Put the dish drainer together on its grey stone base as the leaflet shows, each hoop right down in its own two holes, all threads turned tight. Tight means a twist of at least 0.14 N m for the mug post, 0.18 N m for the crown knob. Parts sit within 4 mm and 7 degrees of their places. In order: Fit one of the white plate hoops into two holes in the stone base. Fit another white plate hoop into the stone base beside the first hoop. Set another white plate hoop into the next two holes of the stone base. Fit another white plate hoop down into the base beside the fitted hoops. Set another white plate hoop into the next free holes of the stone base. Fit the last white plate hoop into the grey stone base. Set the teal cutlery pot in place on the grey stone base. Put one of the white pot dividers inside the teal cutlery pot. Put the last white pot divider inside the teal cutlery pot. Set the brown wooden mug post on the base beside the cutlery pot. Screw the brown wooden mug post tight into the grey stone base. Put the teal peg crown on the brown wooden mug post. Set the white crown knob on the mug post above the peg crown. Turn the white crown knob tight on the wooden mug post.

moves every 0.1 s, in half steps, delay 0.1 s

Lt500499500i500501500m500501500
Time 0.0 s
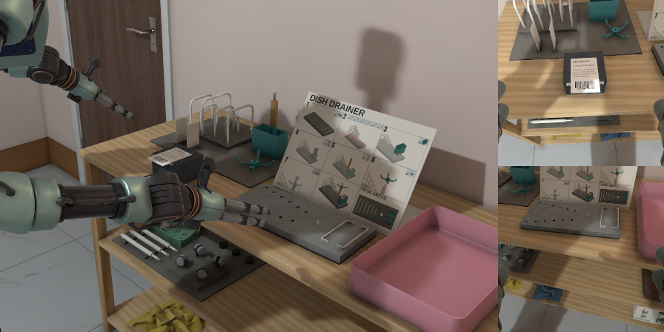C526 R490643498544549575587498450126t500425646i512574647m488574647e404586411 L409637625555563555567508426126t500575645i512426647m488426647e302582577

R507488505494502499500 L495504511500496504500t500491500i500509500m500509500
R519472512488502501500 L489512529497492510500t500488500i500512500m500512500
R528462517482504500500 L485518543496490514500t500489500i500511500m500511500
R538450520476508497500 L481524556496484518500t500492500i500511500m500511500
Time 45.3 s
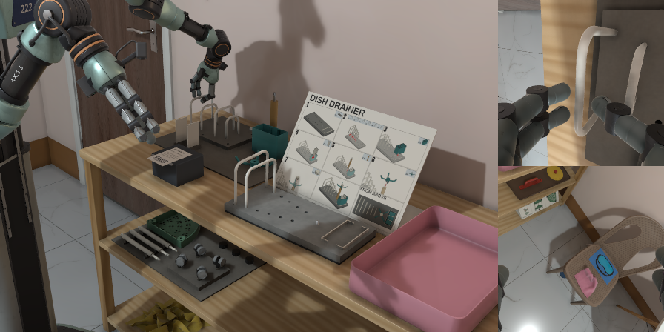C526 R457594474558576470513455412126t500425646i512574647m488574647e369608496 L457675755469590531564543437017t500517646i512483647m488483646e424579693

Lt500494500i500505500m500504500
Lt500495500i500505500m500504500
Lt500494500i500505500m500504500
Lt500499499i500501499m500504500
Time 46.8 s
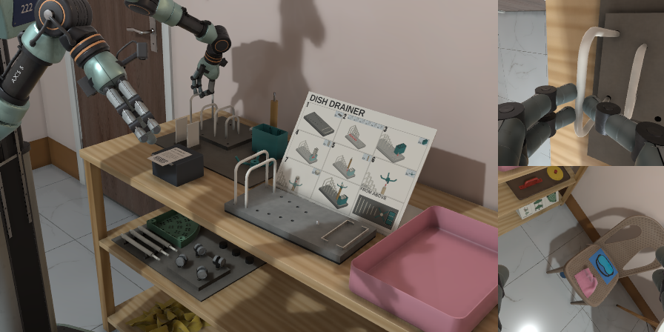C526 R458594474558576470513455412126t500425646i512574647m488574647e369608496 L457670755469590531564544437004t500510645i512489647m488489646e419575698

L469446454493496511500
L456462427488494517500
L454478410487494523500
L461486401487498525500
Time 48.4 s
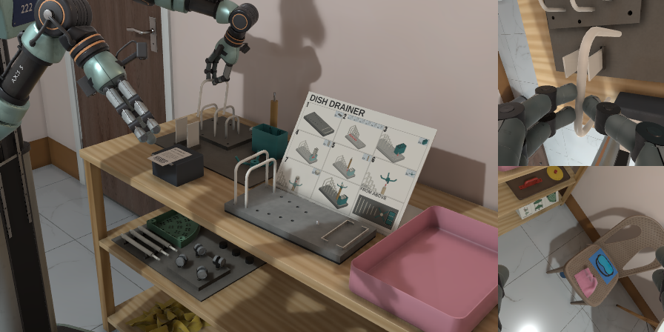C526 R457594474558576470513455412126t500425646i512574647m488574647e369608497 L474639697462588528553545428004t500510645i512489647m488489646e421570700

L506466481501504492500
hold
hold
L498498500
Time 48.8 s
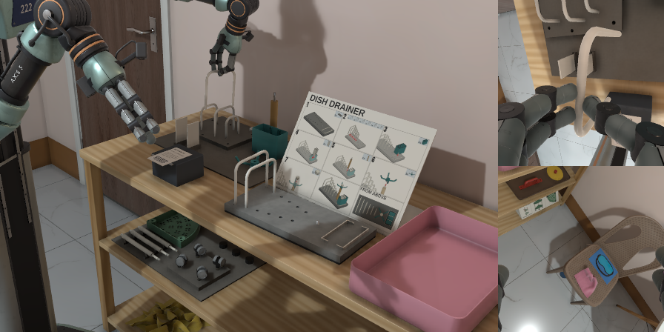C526 R457594474558576470513455412126t500425646i512574647m488574647e369608496 L477632692469590530553543427004t500510645i512489647m488489646e422564703

hold
hold
B502498500
B507494500
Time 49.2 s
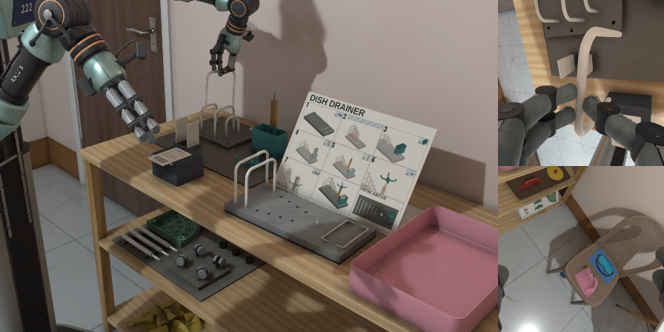C526 R457594474558576470513455412126t500425646i512574647m488574647e369608496 L477632692469590530553543427004t500510645i512489647m488489646e422564703

B515487500
B523480500
B530474500
B537468499
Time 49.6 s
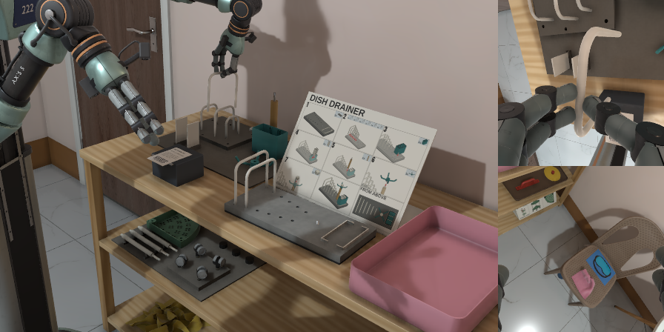C526 R460593469559575470513454412126t500425646i512574647m488574647e372608489 L480632687469590529553542427004t500510645i512489647m488489646e426565696

B542463499
B546459500
B550456500
B551455500
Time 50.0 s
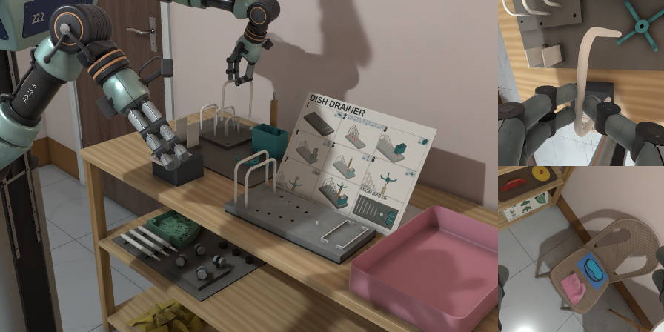C526 R472594448558576470513455412126t500425646i512574647m488574647e384608469 L492632666469590530553542427004t500510645i512489647m488489646e437565676

B551455499
B551455499
B550457499
B547459500
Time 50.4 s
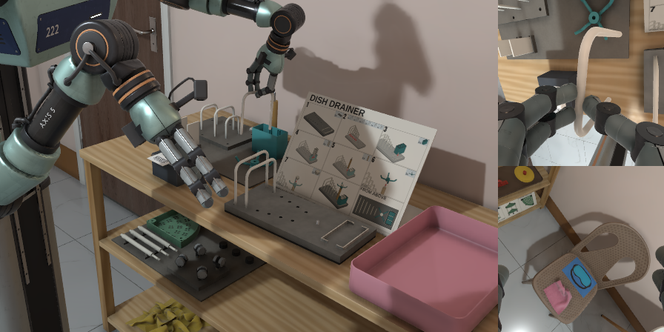C526 R487594422558576470513455412126t500425646i512574647m488574647e398608444 L507632640469590530553543427004t500510645i512489647m488489646e452564651

B542463500
B537468500
B530474499
B523480499
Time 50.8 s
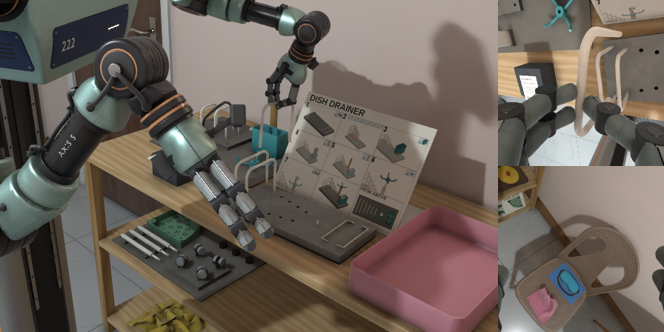C526 R499595400558576470513455412126t500425646i512574647m488574647e410608423 L520632618469590530553543427004t500510645i512489647m488489646e464564629

B516486500
B508493501
hold
hold
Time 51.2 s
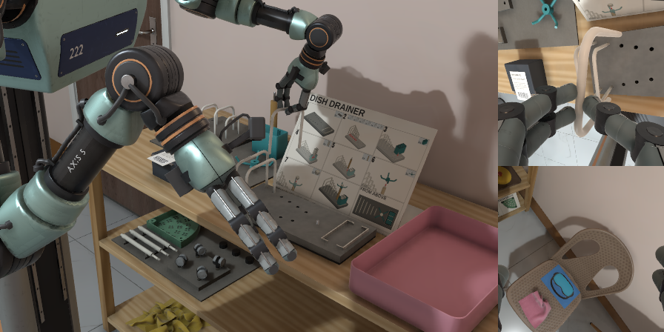C526 R504595391558576470513455412126t500425646i512574647m488574647e415608415 L524632609469590530553543427004t500510645i512489647m488489646e469564621

hold
hold
hold
hold
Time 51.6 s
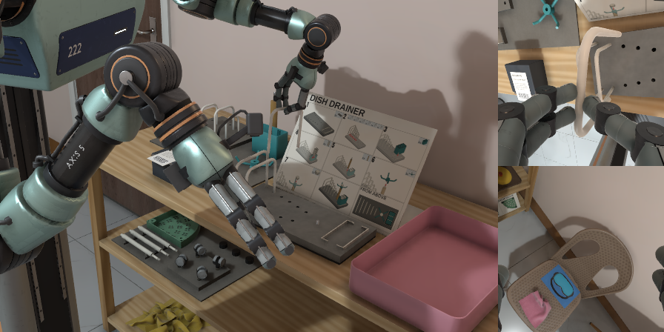C526 R503594393558575470513455412126t500425646i512574647m488574647e415608415 L524632611469590530553542426004t500510645i512489647m488489646e469564621

hold
hold
hold
L490524497500494500500
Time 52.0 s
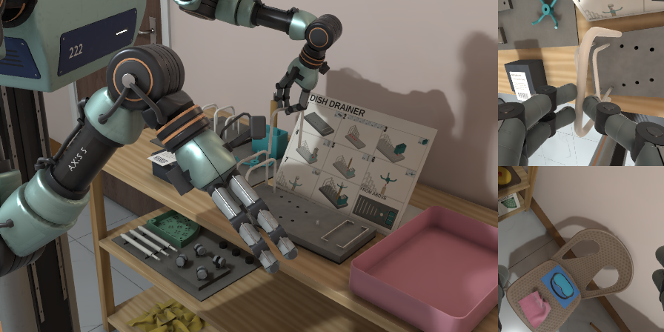C526 R504594392558576470513455412126t500425646i512574647m488574647e415608415 L524632610469590530553543427004t500510645i512489647m488489646e469564621

L483550492498488498500
L463566486496482496500
L451570484499478494500
L458580483505480493500
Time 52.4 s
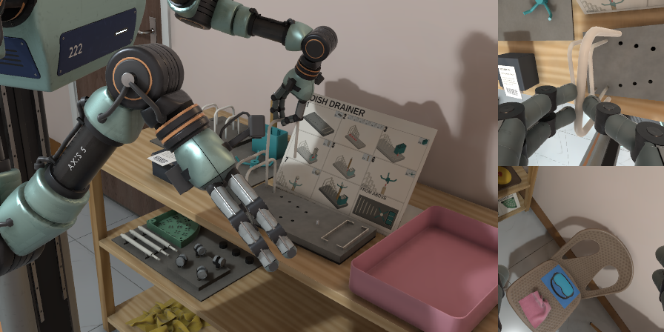C526 R504594392558576470513455412126t500425646i512574647m488574647e415608415 L520641609468591526559541430004t500510645i512489647m488489646e466569619

L474586481513486493500
L489570475514492498500
L495554471514496500500
L498528480
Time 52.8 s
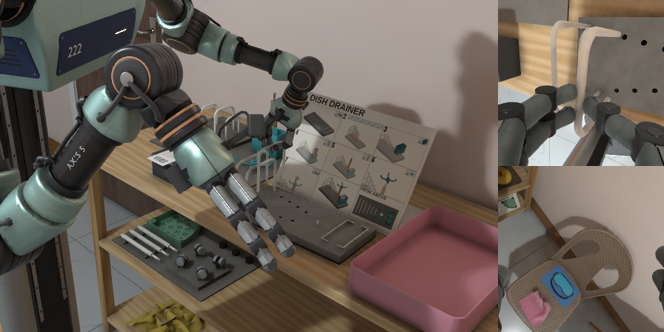C526 R503594393558576470513455412126t500425646i512574647m488574647e415608415 L514658605468590528568543440004t500510645i512489647m488489646e460585610

L497508492504500500500
hold
hold
hold
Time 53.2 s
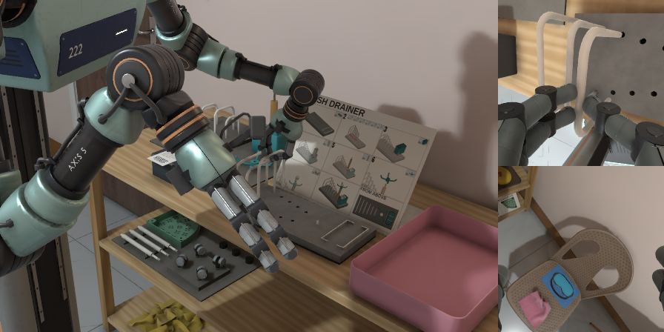C526 R504594392558576470513455412126t500425646i512574647m488574647e415608415 L515662602467589532568546443004t500510645i512489647m488489646e459591605

hold
hold
L500498498
hold
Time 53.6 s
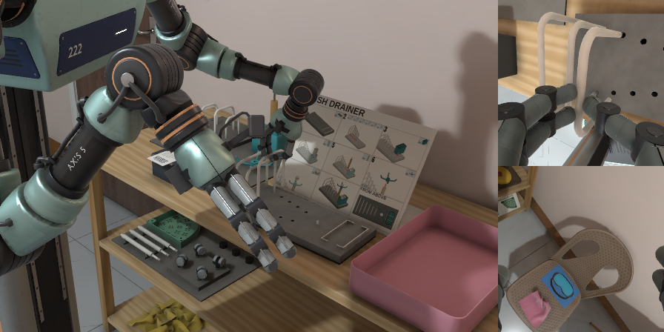C526 R503594392558576470513455412126t500425646i512574647m488574647e415608415 L514662603467589532568545443004t500510645i512489647m488489646e459591605

hold
Lt500492497m500507497
hold
L498508502
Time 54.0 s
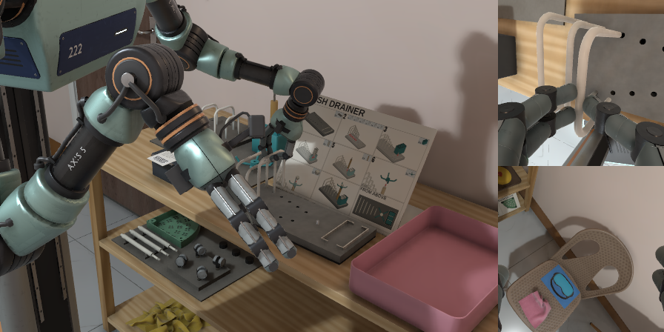C526 R503594392558576470513455412126t500425646i512574647m488574647e415608415 L515662603467589531568545443004t500510645i512489647m488489646e459591605

L498528504
L500536504500498500500
L500524502
L496512500500500498500
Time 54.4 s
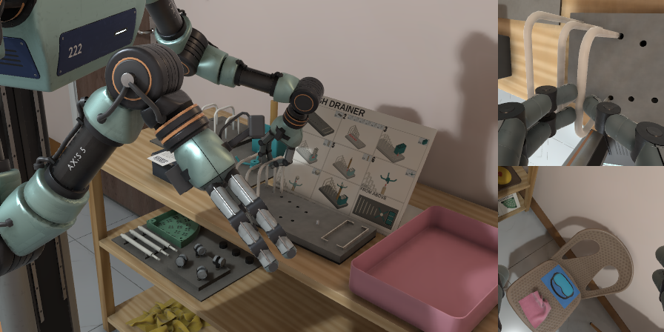C526 R503594392558576470513455412126t500425646i512574647m488574647e415608415 L515668603467589531569546443004t500510646i512490647m488489646e459593602

L494506497
L492506497
L492506497
L494504497
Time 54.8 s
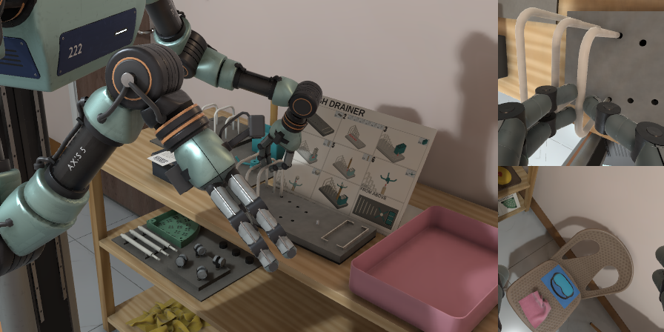C526 R503594392558576470513455412126t500425646i512574647m488574647e415608415 L514670603467589531569545443004t500510646i512490647m488489646e459594601

L498504500
hold
L498504500
hold
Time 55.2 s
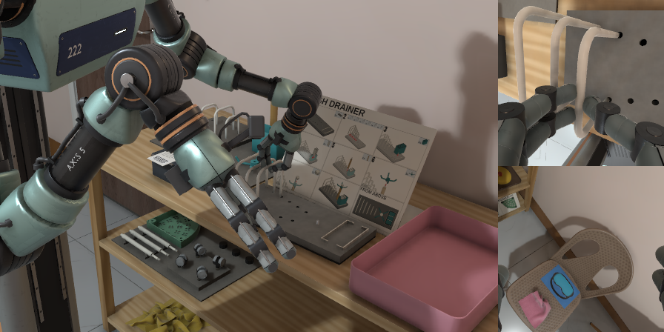C526 R503594392558576470513455412126t500425646i512574647m488574647e415608415 L514670603467589532569545443003t500510645i512489647m488489646e459595600

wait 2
L498492500
L498480500
L498472502
L498472502
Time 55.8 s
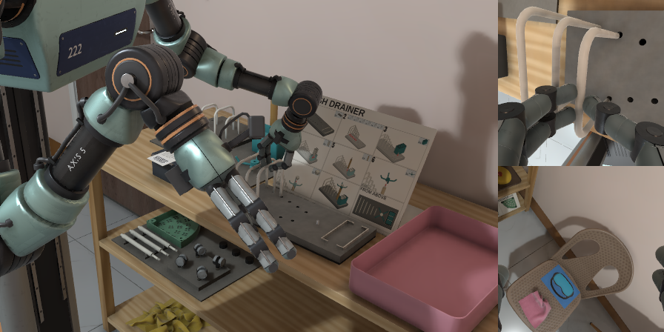C526 R504594392558576470513455412126t500425646i512574647m488574647e415608415 L514669603467589531569545443004t500510646i512489647m488489646e459594601

L498480500
hold
hold
hold
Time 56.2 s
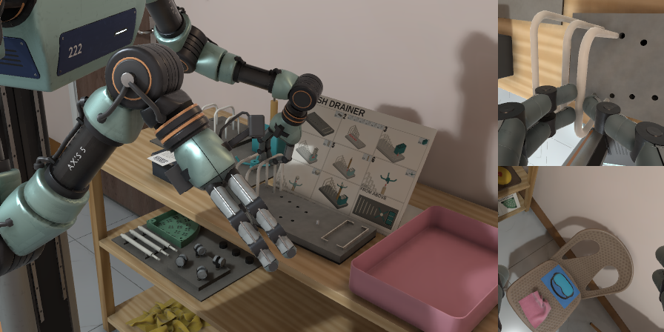C526 R503594392558576470513455412126t500425646i512574647m488574647e415608415 L514665603467589531569545443004t500510646i512489647m488489646e459592604

L502508500498502498500
L502516502497502494500
L500516502
L498510500
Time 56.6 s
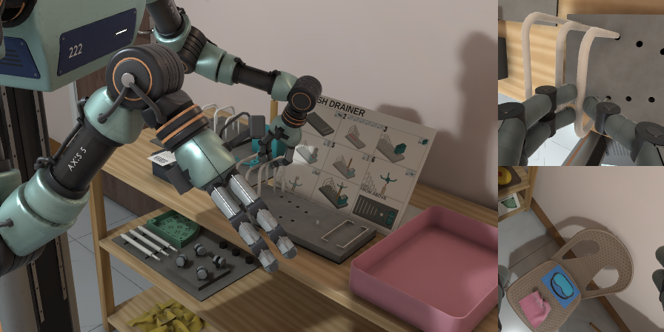C526 R504594392558576470513455412126t500425646i512574647m488574647e415608415 L515667603470590530569543442004t500510646i512489647m488489646e458592603

L496508498
L494508497
L492506497
L494504497
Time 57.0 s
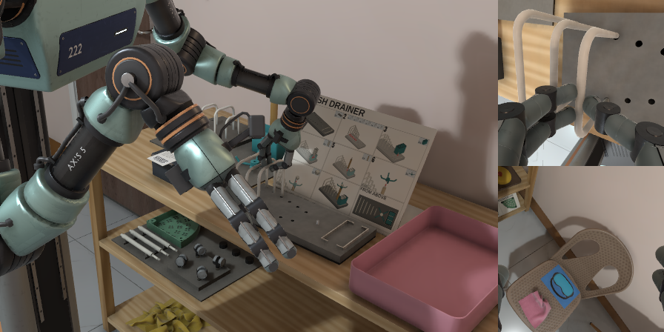C526 R503594392558576470513455412126t500425646i512574647m488574647e415608415 L514670603470590530569542442004t500510646i512489647m488489646e458593602

L496504500
L498504500
hold
hold
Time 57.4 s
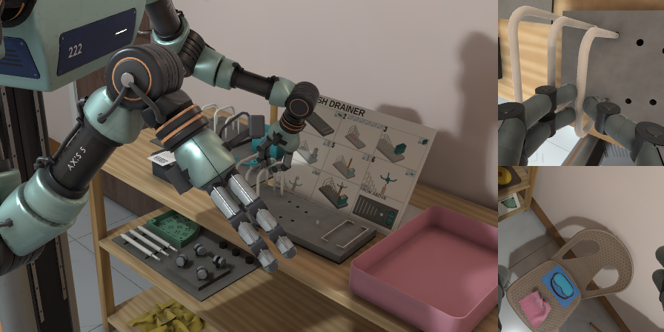C526 R503594392558576470513455412126t500425646i512574647m488574647e415608415 L514671603470590530569542442004t500510646i512489647m488489646e458594602

hold
L498504500
L500512500
L500516500
L498514500
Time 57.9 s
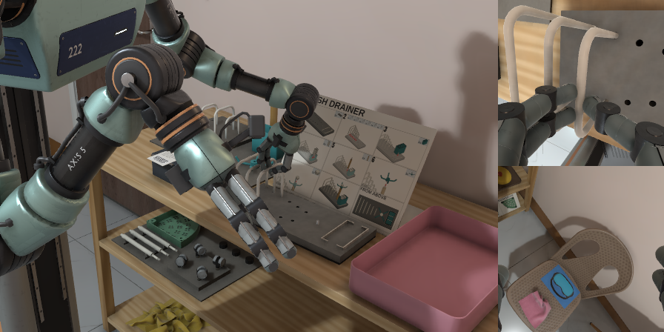C526 R503594392558576470513455412126t500425646i512574647m488574647e415608415 L514672603470591530569542442004t500510646i512489647m488489646e458595601

L498508500
hold
hold
hold
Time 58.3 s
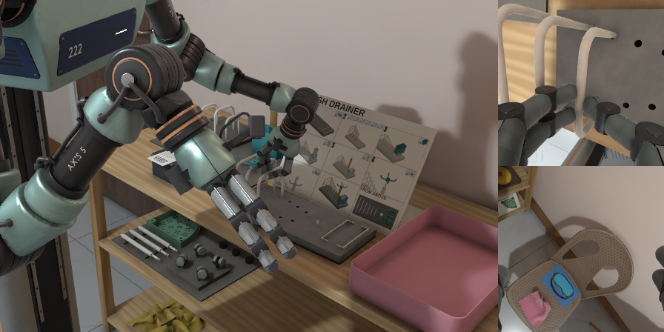C526 R503594392558576470513455412126t500425646i512574647m488574647e415608415 L515675603470590530569542442004t500510646i512489647m488489646e458596599

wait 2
Lt500496498i500504499m500503499
Lt500501500i500501500m500501500
Lt500502500i500499500m500498500
Lt500503500i500497500m500497500
Lt500503500i500496500m500496500
Lt500507500i500493500m500493500
Li500495500m500496501
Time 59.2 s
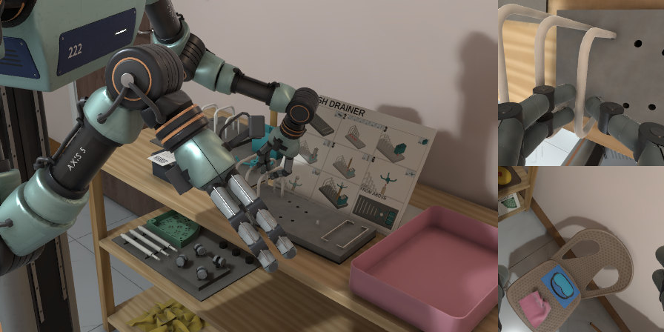C526 R503594392558576470513455412126t500425646i512574647m488574647e415608415 L515675603470590530569542442010t500513646i512487647m488486646e458596599

hold
hold
hold
L503486494
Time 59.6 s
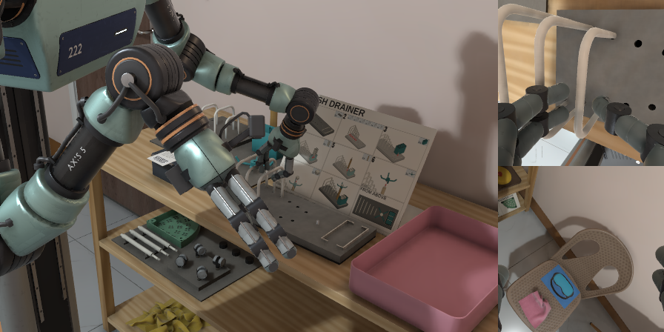C526 R503594392558576470513455412126t500425646i512574647m488574647e415608415 L514675603470591530569542442020t500519646i512482647m488482647e458596599

L509464489
L513448493
L511440509500502498500
L506446537504504498500
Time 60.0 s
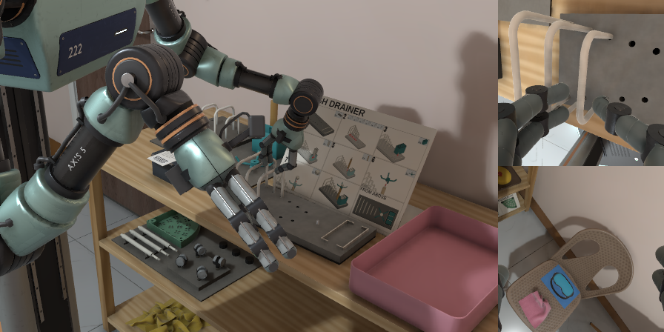C526 R503594392558576470513455412126t500425646i512574647m488574647e415608415 L517667602471591530569542442020t500519646i512482647m488482647e459594601

L496464570510504503500
L490478589511506505500
L487486595511506505500
L487488595511506505500
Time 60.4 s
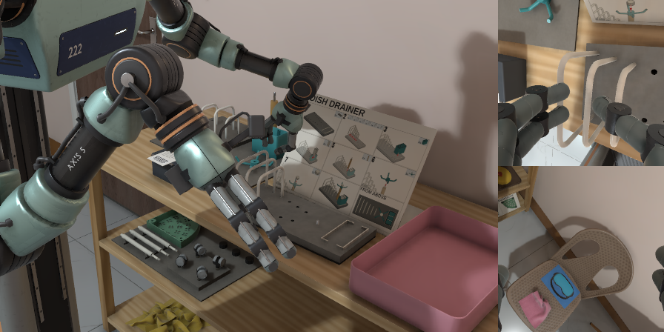C526 R503594392558576470513455412126t500425646i512574647m488574647e415608415 L516660617470588537566547442020t500519646i512482647m488482647e460585610

L487490593511506505500
L488492585509506505500
L491496565504506502500
L493498543502504502500
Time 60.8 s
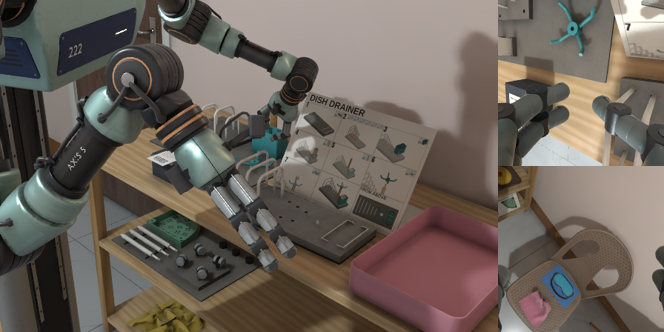C526 R503594392558576470513455412126t500425646i512574647m488574647e415608415 L514659636468584544562554443020t500519646i512482647m488482647e460577616

hold
hold
L496496498
hold
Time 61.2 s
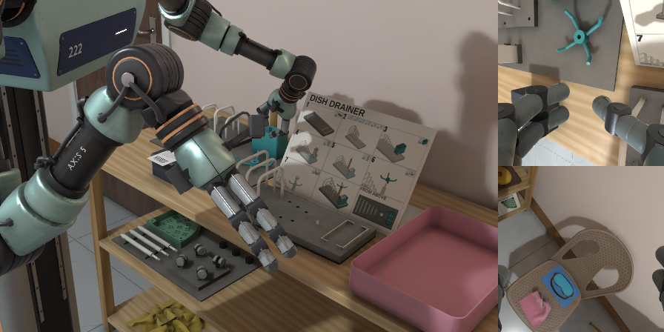C526 R503594392558576470513455412126t500425646i512574647m488574647e415608415 L514659640468583545561554442020t500519646i512482647m488482647e461576617

hold
B498502500
B492510500
B484520500
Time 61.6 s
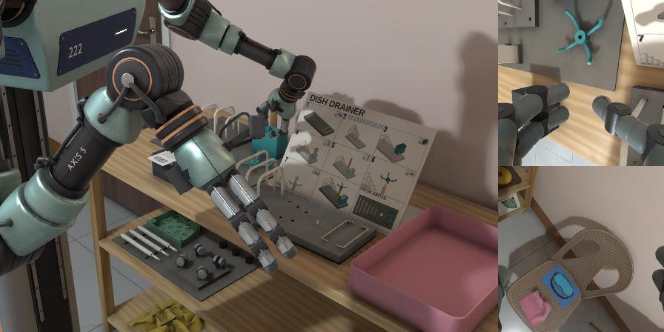C526 R503595393558576470513455412126t500425646i512574647m488574647e415608415 L514659641468583545561555442020t500519646i512482647m488482647e460575618

B476531500
B469539500
B464545500
B462548500
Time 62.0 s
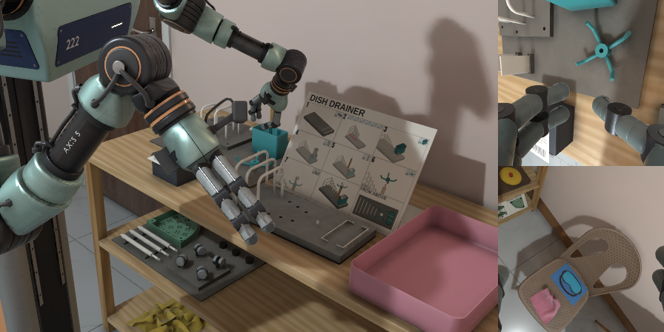C526 R497594409558576470513455412126t500425646i512574647m488574647e410608429 L508659657468583546561555442020t500519646i512482647m488482647e455575633

B461550500
B461549500
B465543500
B470538500
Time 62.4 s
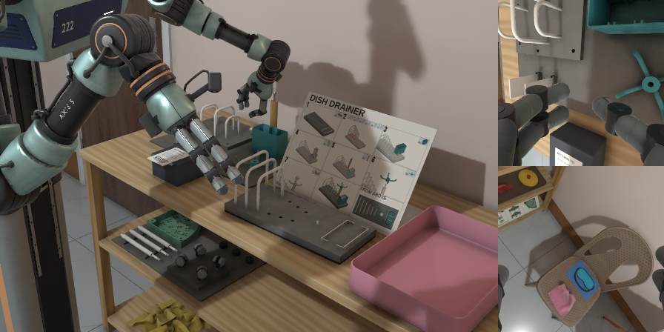C526 R488594436558575470513455412126t500425646i512574647m488574647e401608455 L499659684468583545561554442020t500519646i512482647m488482647e447575657

B476531500
B485520500
B493509501
hold
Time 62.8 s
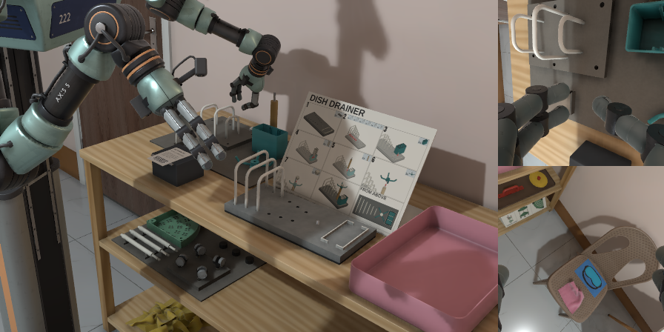C526 R483594450558575469513454412126t500425646i512574647m488574647e395608470 L494659698469584545561554442020t500519646i512482647m488482647e441575674

hold
hold
hold
hold
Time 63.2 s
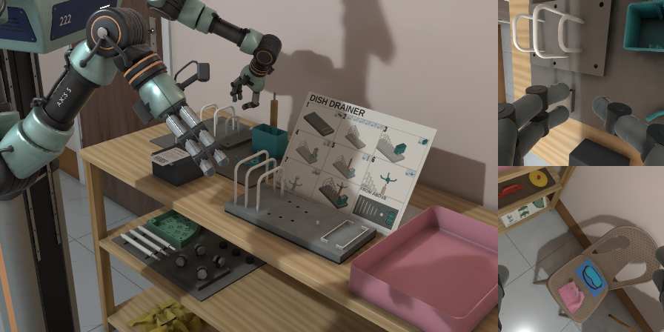C526 R484595447558576470513455412126t500425646i512574647m488574647e395608470 L494658696468583546561555442020t500519646i512482647m488482647e441575674

hold
hold
hold
hold
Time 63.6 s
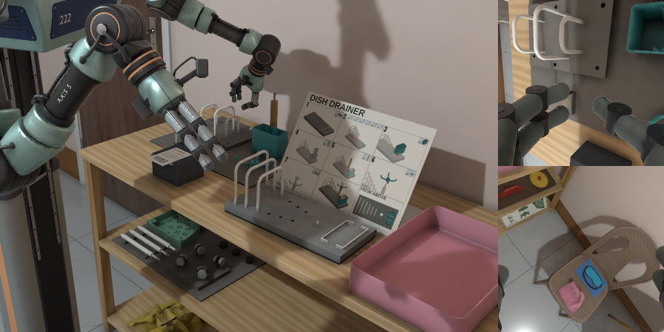C526 R484594449558575470513455412126t500425646i512574647m488574647e396608471 L494659697468583545561554442020t500519646i512482647m488482647e441575674

L495500530498500500500
L489504565496500502500
L479504592492500501500
L476502604490500499500
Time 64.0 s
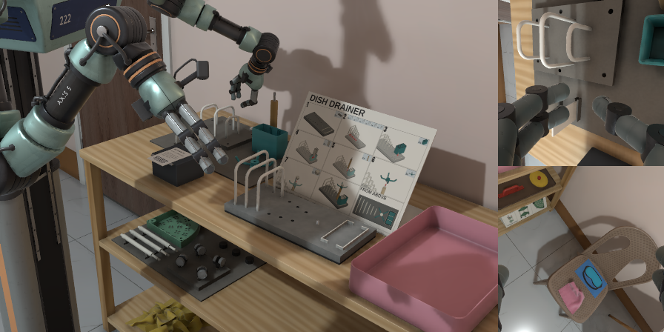C526 R484594449558576470513455412126t500425646i512574647m488574647e396608471 L493660706467584543560554441020t500519646i512482647m488482647e441573675

L477502610491498495500
L480504602489496493500
L481512582489496495500
L482522554490496497500
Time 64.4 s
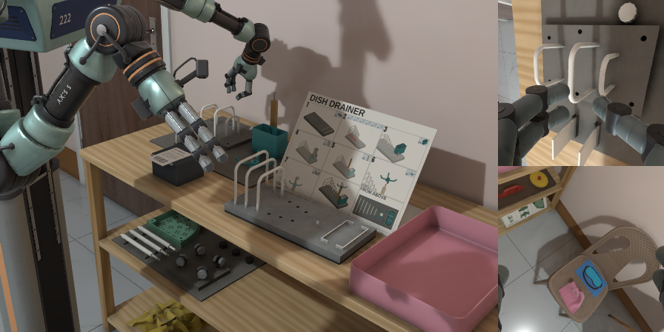C526 R484594449558576470513455412126t500425646i512574647m488574647e396608471 L488661729469588535563547438020t500519646i512482647m488482647e444569677

L485520528492498499500
L491510509
hold
hold
